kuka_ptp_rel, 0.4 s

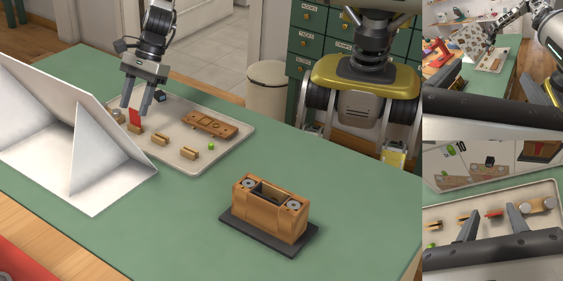R joints 39 100 -59 112 -110 46 44, 398 -501 74, 46 -15 -87, -31 -95 0, 51. L joints 39 32 12 141 -66 87 -23, 268 106 363, 9 -96 -26, -92 1 -38, 110. Torso joints 428. Base. Camera 1365 30 734, -78 -27 -57, -33 94 0

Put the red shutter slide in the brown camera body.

R: PTP_REL {A1 -0.03, A2 -0.05, A3 -0.04, A4 -0.07, A5 -0.01, A6 -0.04, A7 0.00}
R: GRIP(10.7)
